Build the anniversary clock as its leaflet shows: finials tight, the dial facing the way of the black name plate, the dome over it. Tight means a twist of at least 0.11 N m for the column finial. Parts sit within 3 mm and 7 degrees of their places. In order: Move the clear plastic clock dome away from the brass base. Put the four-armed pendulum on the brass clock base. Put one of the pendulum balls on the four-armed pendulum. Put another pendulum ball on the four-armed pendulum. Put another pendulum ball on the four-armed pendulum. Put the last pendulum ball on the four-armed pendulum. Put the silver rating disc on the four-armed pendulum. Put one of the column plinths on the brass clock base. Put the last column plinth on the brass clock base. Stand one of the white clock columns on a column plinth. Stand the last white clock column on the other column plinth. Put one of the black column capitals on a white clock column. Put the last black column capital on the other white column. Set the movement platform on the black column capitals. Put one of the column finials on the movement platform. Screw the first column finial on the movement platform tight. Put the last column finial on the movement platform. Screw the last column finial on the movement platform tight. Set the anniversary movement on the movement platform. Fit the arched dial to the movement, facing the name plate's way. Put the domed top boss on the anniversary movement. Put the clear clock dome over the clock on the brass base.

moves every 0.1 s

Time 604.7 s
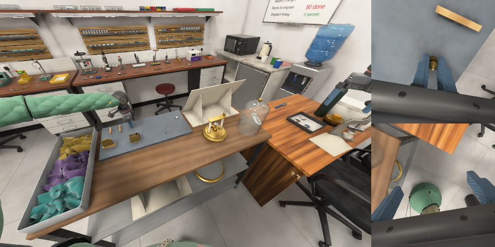C541 R663572354500600501588500453110e693549235 L405645407500600500448500585014e327554313 E504541

L499487499
L499477499
L499469499
L499469499
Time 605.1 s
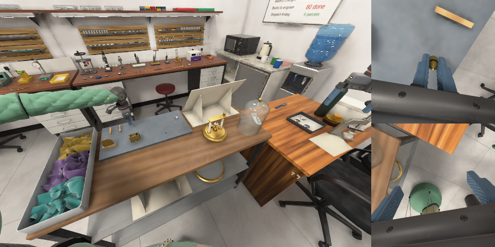C541 R663572354500600501588500453110e693549235 L405637407500600500448500585014e326552312 E504541

L499475499
L499485499
hold
L499499499
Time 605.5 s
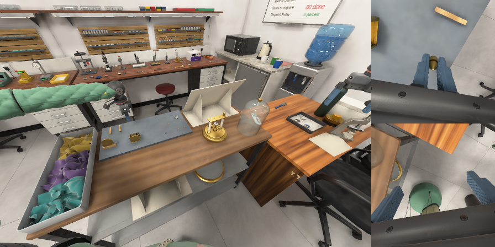C541 R663572355500600501588500453110e693549235 L405630407500600500448500585014e325550311 E504541

hold
L500498499500499500500
L507493498500496500500
L517488496500493500500e510494514
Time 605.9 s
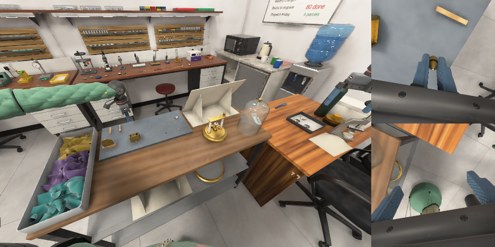C541 R663572354500600501588500453110e693549235 L406629407500600500446500584014e326550312 E504541

L532485494500488500500e514493519
L544486493500484500500e519493525
Re499500508 L550489492500482500500
L552487493500481500500e525496531
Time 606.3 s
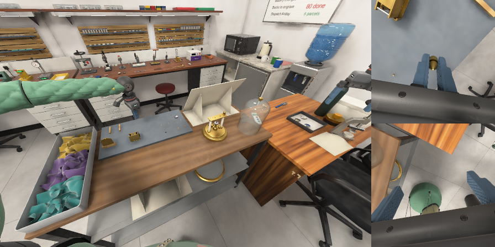C541 R663571354500600501588500453110e693549235 L420623405500600500432500573014e331545319 E504541

L551489492500481500500e525498530
L550492491500482499500e527500530
L549489492500482499500e529495530
L550490492500481500500
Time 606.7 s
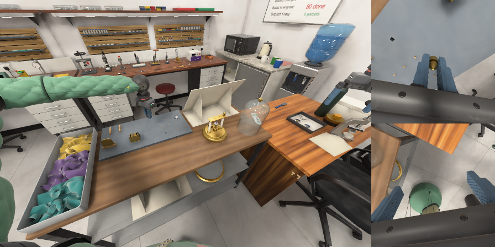C541 R663572354500600501588500453110e693549235 L441620402500600500415500552014e341544330 E504541

L550490492500482500500
L551490491500482499500
L551490491500481499500e537496530
L551490491500481500500e540493530
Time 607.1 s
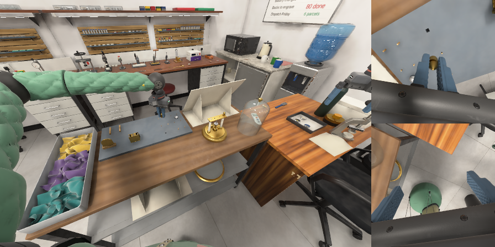C541 R663572354500600501588500453110e692549235 L465616398500600500403500524014e353542341 E504541

L551489492500482500500e541494529
L550490492500482500500e541496527
L551489492501481499500e542497526
L550490492501481499500e545497525
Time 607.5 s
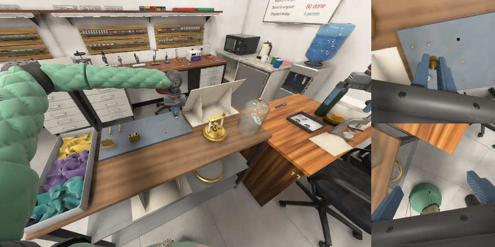C541 R663572354500600501588500453110e692549235 L487613395500600500400500497014e369539351 E504541

L551490492500481499500e547496524
L549490492500482500500
L550489492500482500500
L551489492500481500500
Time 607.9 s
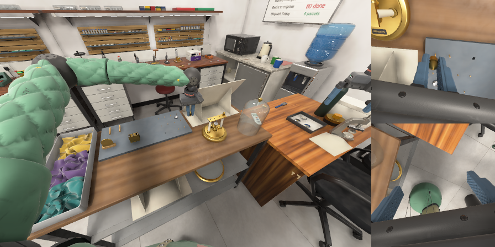C541 R663572354500600501588500453110e692549235 L508609392500600500404500471014e387536359 E504541

L551490491500481499500
L549491492501482499500
L546494492501483500500e550497513
L540498493500484500500e545497510
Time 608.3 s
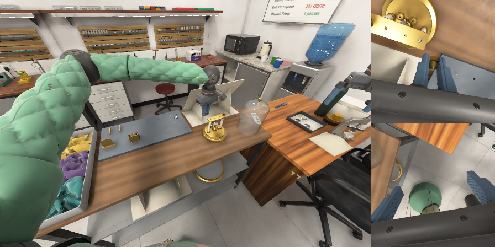C541 R662572354500600501588500453110e692549235 L529606389500600500416500446014e405534365 E504541

L527505495500488499500e534505508
L511509498500494499500e518510505
L501506499
hold
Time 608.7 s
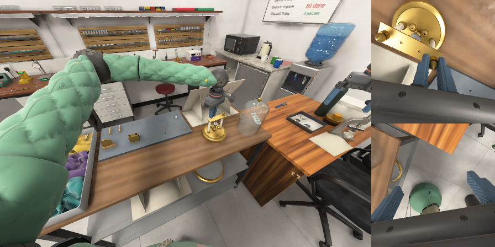C541 R662572354500600501588500453110e691549235 L536609387500600500422500437014e412535367 E504541

hold
hold
hold
L499499499
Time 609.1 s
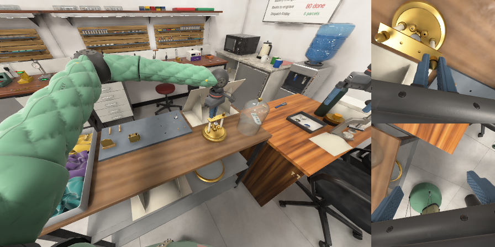C541 R662572354500600501588500453110e692549235 L537609387500600500422500437014e412535367 E504541

hold
hold
hold
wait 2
L497500501
